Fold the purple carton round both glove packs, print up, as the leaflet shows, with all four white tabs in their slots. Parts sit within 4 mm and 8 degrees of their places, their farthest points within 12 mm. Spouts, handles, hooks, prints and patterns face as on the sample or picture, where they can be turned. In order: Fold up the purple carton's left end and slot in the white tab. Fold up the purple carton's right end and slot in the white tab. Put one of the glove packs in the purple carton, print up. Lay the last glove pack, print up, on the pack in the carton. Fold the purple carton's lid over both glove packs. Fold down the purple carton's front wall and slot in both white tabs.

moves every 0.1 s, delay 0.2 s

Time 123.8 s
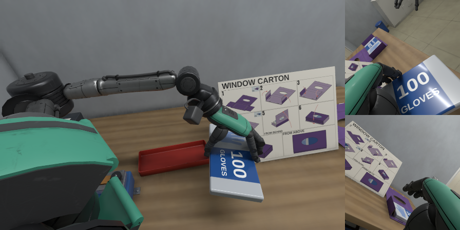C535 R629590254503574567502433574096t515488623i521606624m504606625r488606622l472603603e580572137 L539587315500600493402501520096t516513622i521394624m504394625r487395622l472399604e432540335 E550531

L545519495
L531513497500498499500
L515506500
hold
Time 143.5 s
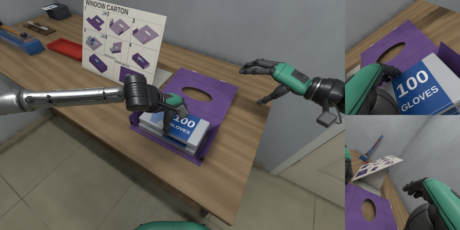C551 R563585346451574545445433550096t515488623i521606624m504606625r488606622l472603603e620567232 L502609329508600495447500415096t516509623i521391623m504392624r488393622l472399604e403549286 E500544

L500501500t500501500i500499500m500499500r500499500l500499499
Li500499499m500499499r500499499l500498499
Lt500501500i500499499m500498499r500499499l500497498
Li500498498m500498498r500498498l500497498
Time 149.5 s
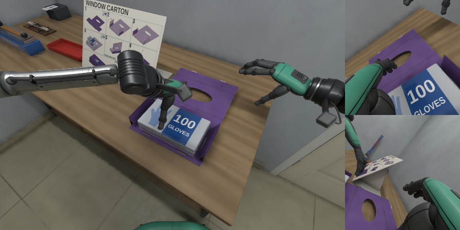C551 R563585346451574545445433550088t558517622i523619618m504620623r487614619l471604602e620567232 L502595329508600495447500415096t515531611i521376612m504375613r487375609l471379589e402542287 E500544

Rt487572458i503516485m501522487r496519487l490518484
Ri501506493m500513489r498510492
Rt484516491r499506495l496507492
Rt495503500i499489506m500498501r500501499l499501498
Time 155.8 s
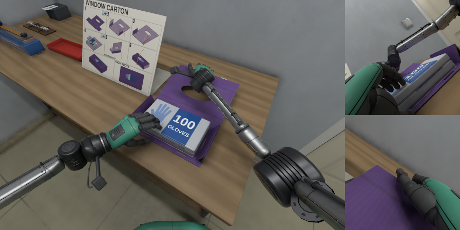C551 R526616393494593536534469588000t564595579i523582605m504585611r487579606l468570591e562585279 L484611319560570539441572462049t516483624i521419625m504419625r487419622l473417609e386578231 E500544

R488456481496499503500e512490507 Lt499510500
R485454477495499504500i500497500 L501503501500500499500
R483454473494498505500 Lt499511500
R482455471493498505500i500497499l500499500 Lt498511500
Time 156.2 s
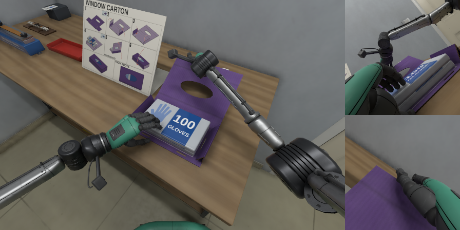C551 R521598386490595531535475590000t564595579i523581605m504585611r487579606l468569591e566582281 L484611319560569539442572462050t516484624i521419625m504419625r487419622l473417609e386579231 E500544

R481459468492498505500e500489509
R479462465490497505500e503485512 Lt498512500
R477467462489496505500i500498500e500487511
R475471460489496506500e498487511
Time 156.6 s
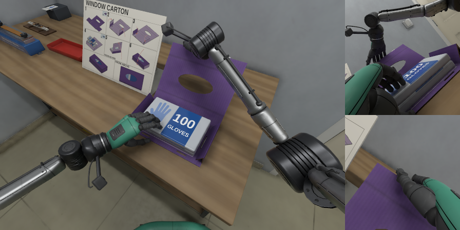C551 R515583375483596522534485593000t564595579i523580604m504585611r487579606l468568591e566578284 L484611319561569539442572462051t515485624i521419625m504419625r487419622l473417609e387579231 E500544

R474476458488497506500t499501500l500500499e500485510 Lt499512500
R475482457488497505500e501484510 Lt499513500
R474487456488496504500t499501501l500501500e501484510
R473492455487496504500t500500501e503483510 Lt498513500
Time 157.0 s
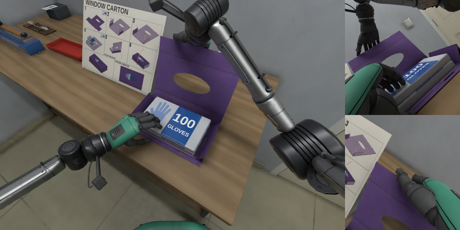C551 R505572357475597506530502595000t564596579i523580605m504585611r487579606l468568591e566573288 L484611319561569539442572462051t515485624i521419625m504419625r487419622l473417609e386579231 E500544

R474496457487496504500t501500500e504482509 Lt498514500
R475501459487496504500i500499500e505483508
R476508460487495504500e507485506 L500504500t498514500
R476513461487495504500i500500501e508486505
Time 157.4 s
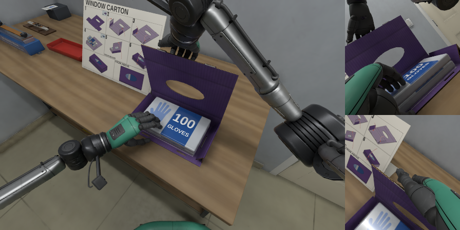C551 R493569336469594487525521594000t564596580i523579604m504585611r487579606l468569591e568566292 L484611320561569539442572462051t515486624i521419625m504419625r487419622l473417609e386579231 E500544

R478519464488496504500e509488503 Lt499515500
R479524465490497503500i500501501e508491502
R482528470492498502500i500501500e503500499 Lt499515499
R485529475495498501500m501498500
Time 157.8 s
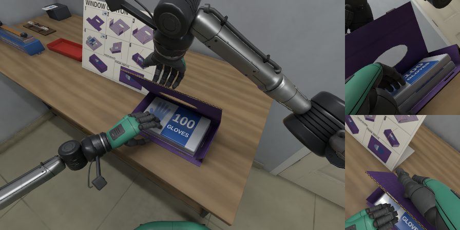C551 R484576321466589471519537591000t565596580i523579605m504585611r487579606l468569591e571561293 L484611319561569539442573463051t515486625i521419625m504419625r487419622l473417609e386579231 E500544

R489524482497499500500 Lt499515499
R492517489
R496509495 L498504499501502499500t499515500
L496503497502504497500t499516500
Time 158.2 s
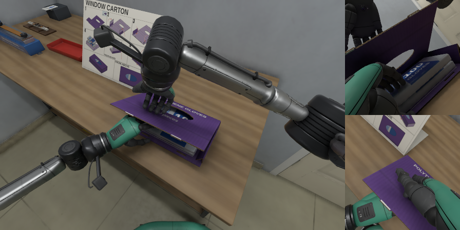C551 R480585313466588466518541589000t565596580i523580605m505584610r487579606l468569591e570564292 L484611319561569539442573463052t515486624i521419625m504419625r487419622l473417609e387579231 E500544

L495503496503505495500
Rm499500501 L494503496503504496500t499515499
L496504497502503497500
hold
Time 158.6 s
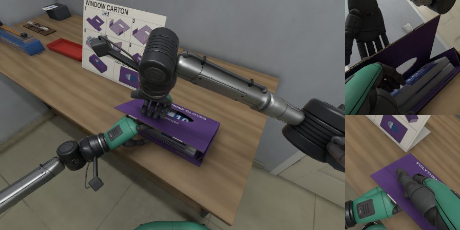C551 R479586312466588466518541589000t565596580i523580605m506583610r487579606l468569591e570565292 L483610318566564539444577468052t515487625i521419625m504419625r487419622l473417609e390583227 E500544

Lt500515499
hold
L498502499
L492501499499502501500t500514499
L484499500499504502500t500513499e495495500
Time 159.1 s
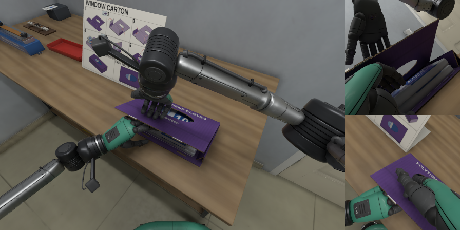C551 R479586312466588466518541589000t565596580i523580605m505583611r487579606l468569591e570565292 L482611318568562538445578470052t515487624i521419625m504419625r487419622l473417609e390584226 E500544

R499504499500500499500m500501501 L469498506498508503500t500511499e492491505
R498508497 L457497513498511504500t499507499e488486515
R497511497499500499500 L451495522497510508500t499505500
R497511497499499499500m500502501 L452493527496508510500t499501500
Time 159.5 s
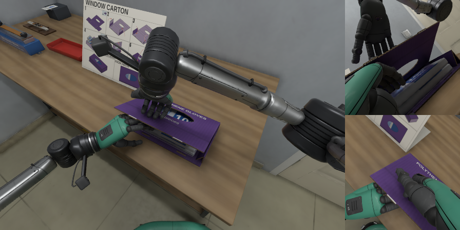C551 R479588312467588467518541590000t565596580i523580605m505583611r487579606l468569591e570565292 L471610320569566530440576474059t516493623i521419625m504419625r487419622l473417609e387580228 E500544

L453490529496506511500t499498500
R500506497m499503502 L456486529496505512500t500494500r499497500
R501508496499500500500 L467475526495501514500t500494501r500499500
R502510496m499502501 L481466521494497515500t500495501
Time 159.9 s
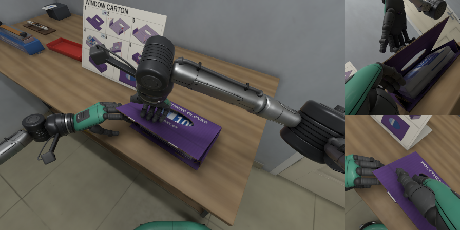C551 R479590311468588466518541590000t565596580i523580605m505584611r487579606l468569591e570566291 L452607330561577520427564477057t515492623i521419625m504420625r487419622l473417609e383572238 E500544

R506515493499500499500 L494466513495495512500e488470511
R511519489499500498500 L502475506497495508500e492478507
R518518485499501498500 L503486502e496488502
R523514484499501498500
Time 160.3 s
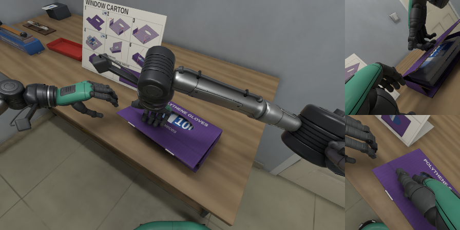C551 R480595309469589465518541589000t565596580i523580605m504585612r487579606l468569591e572569289 L447597336547587517419550470052t515487624i521419625m504420625r488419622l473417609e378561244 E500544

R525510484499500498500
R524509485m500500501
R519507488499500499500m500499500
R513505492499500499500
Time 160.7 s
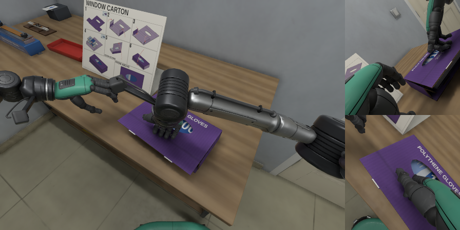C551 R489601303471589465520541589000t565596580i523580605m504585612r487579606l468569591e581571285 L447595336545587518419548468052t515487624i521419625m504420625r488419622l473417609e378560244 E500544

R507503496
hold
hold
hold
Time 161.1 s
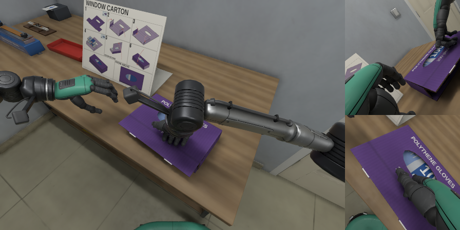C551 R494602300472589464520542589000t565596580i523580605m505584611r487579606l468569591e585571283 L447595336545587518419549468052t515487624i521419625m504420625r488419622l473417609e378560244 E500544

L509500498500499501500t500503500i500498500m500497500r500498500l500497500
L520500496500497502500
L536500491499496504500i500498500
R500500500m500500499 L546501487497495507500
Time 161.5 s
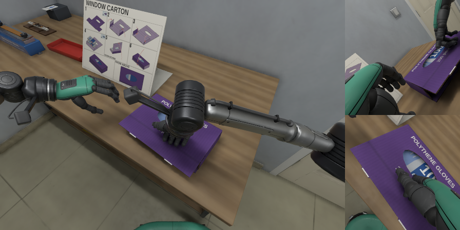C551 R494602300472589464520542589000t565596580i523580605m505584611r487579606l468569591e585571283 L451595336544588518419548467056t515489624i521418625m504418625r488417622l473414609e378560244 E500544

L549507482494496512500
L542513480492498516500
L527518485493499515500
R500499500 L514519493495499512500
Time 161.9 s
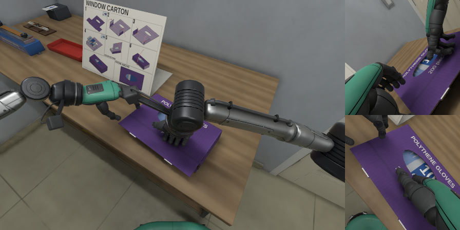C551 R494602300472589464520542589000t565596580i523580605m505584610r487579606l468569591e584571283 L468598329528595513414531460057t515489624i521417625m504417625r488417622l473414609e379560250 E500544

R500493500m500500501 L505517497496499508500
R500485503500501500500e499492507 L502512499497500505500
R502481515500503500500 L500507499
R506483531499506500500 L500505499
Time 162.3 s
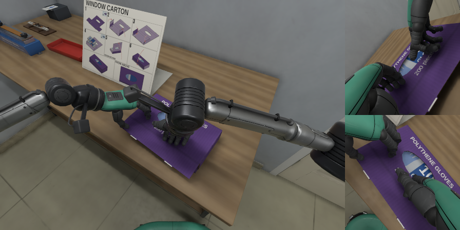C551 R494598301472589465521542589000t565596580i523580605m505584611r487579606l468569591e584570284 L471604327515599508411517458057t513489624i521417625m504417625r488417622l473414609e383563255 E500544

R508489543498509501500
R509496549498511501500 Lt503501501
R509499551498511501500
R508500551498511501500 Lt504501501
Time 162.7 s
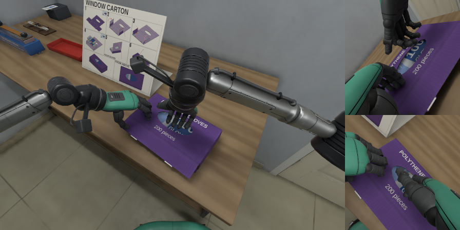C551 R497594315467588466530544585000t565596580i523580605m505584611r487579606l468569591e583566286 L471605326514599508411516458057t513489624i521417625m504417625r488417622l473414609e383563255 E500544

R503501551499509501500
R497503551500507500500
R490506550500505500500e474489514 Lt504501500
R484509548e469488514
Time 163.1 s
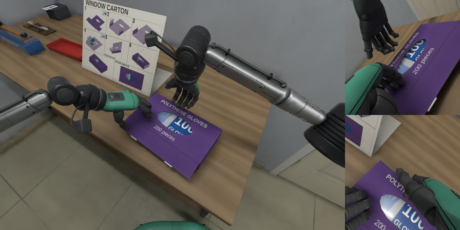C551 R498595336462587468540547579000t565596580i523580605m505584611r487579606l468569591e578564290 L471605327514599508411516458057t514489625i521417625m504417625r488417622l473414609e383563255 E500544

R482513542 Lt505501500
R483519534
R488526520
R493528507
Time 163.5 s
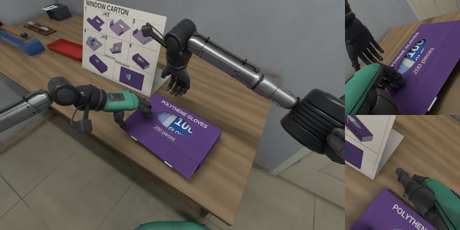C551 R491601355461587468541547578000t565596580i523580605m505584611r487579606l468569591e565561295 L471605327514599508411516458057t514489624i521417625m504417625r488417622l473414609e383563255 E500544

R494521496 Lt505501501
R493509491
R493502490
R495500493
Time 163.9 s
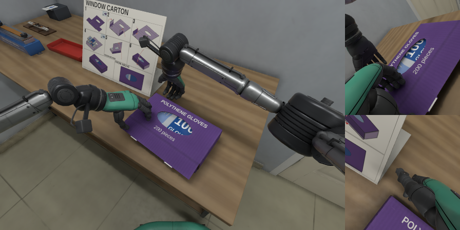C551 R488608353461587469541546578000t565596580i523580605m505584611r487579606l468569591e562564294 L471605327514599508411516458058t516490625i521417625m504417625r488417622l473414609e383563255 E500544

hold
L500503500t503501500
R499500500
Lt502500500
Ri500500499 L500503500500500498500t501504499i500496500m500496500r500496500l500497500
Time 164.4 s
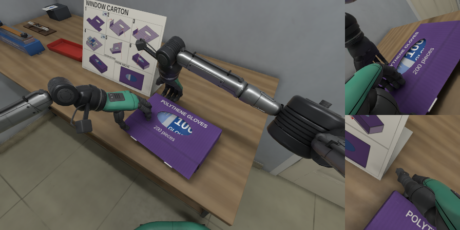C551 R488608352461587469542546578000t565596580i523581605m505584611r487579606l468569591e562564293 L471605327514599507411516458058t517490625i521417625m504417625r488417622l473414609e383563255 E500544

L499505500502500495500t501511499i500490500m500491500r500490500l500492498
L499506501504500491500t501506500i500497500m500497500r500497500l500498500
L498510502507500484500t500507500i500498500m500498500r500498500l500499500
L498513503510501478500t499500500i500502500m500501500r500502500l500501500
Ri500500501 L497517505512500475500t498493500
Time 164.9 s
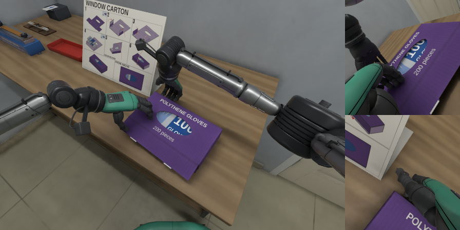C551 R487608352461587469541546578000t565596580i523581604m505584611r487579606l468569591e562564294 L472605327526596512413528459071t518498624i521411625m504412625r488411622l473410609e381564252 E500544

L497518507512499475500t498487500i500504500m500502500l500499500
L498515507510499480500t498497500i501500500m500501500
L500510506507499486500i500499500
Ri500498499 L501505504504499492500
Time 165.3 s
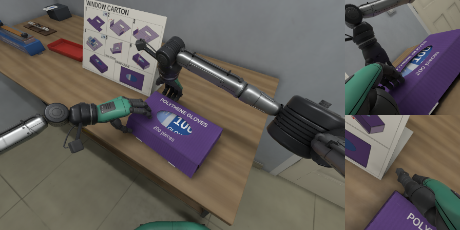C551 R488608352461587469542546578000t565596580i523582605m505585611r487579606l468569591e563564294 L472609329552582524425557465065t517493624i521414625m504412625r488412622l473412610e384573241 E500544

Rm500499499 L500501503t497501501m500499500
Ri500497499 L501498503m500499500
L502496504t496500501
L503495506500500501500
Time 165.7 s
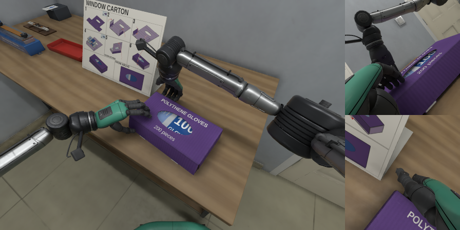C551 R488608353461587469542546578000t565596580i523582605m505584611r487579606l468569591e563564294 L473609330559576527431565468068t517495624i521412625m504412625r488412622l473411609e386577239 E500544

L504495507499500503500t496496500
Ri500496500 L505496508498499505500
L505497507497499507500t495492500
Rr500499499 L505499506496500510500t494489500
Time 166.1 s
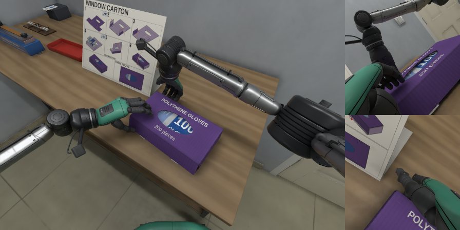C551 R488608353461587470542546578000t565596580i523582605m505584611r487579606l468569591e563564293 L474608331555580525428561466075t517502624i521412625m504412625r488412622l473411609e385574243 E500544

Ri500495499m501499500 L504501505496500512500t494486500e496482521
Ri500494499 L503502504497500510500t494485500e497486517
R497500497m500499501 L502503503498500507500t494485500m500501501
Ri500492499r500498500 L501504502t494485500
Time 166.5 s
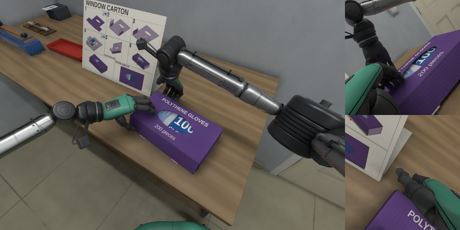C551 R488608353461587470542546578000t565596580i523583605m505585611r487579606l468569591e563564293 L475608332544588521421548462074t516501624i521412625m504411625r488412622l473411609e383567250 E500544

Ri500491498m500498500l500499500 Lt494484500
Lt494484500
Ri500490498m500497499r501497500 Lt494483499m500503501
Ri500490497
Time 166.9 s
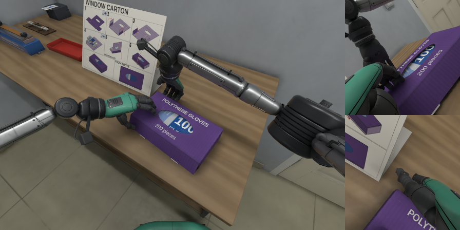C551 R489608353461587469542546578000t565596580i523584606m505585612r487580606l468569591e563564293 L475608332541589520419545462073t516498624i521411625m504410625r488412622l473411609e383566251 E500544

Ri500489497m500497499 L501503502500500499500t494482499i500501500m499504501
Ri500489497r500497499 L500502502501499497500
Ri500489497 L499501502503498494500m499505502
L499499504505497492500t495483500
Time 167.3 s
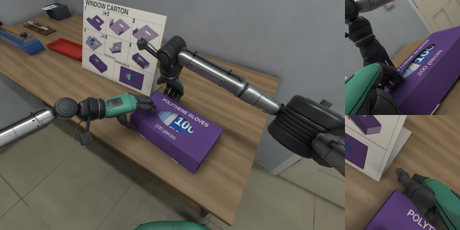C551 R489608353461587469542546578000t565596580i523583605m505584611r487579606l468568591e563564293 L475608332542589520420546462071t514497624i521412625m504410625r488412622l473411609e383567250 E500544

Ri499489497r500498500 L499499506504495493500t496482500
L500499507503493495500m500504500
Ri499490498 L501499507503493497500
Rm499500501r500500501 L502499506503495497500t496482499m500502499
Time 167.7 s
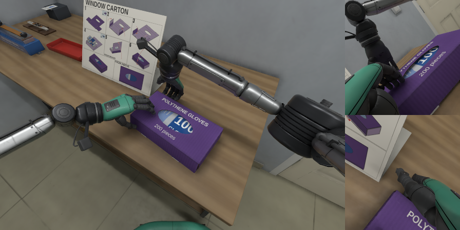C551 R489608353461587470542546578000t565596580i523580604m505583611r487577605l468568591e563564294 L475608333548583527427555459068t514496624i521412625m504413627r488412622l473411609e383569246 E500544

Ri500491499 L502499506502498498500t496481499
Lm500500499
Ri500491500m500501500r500501500 Lt496480499m500498499
Lm500497500
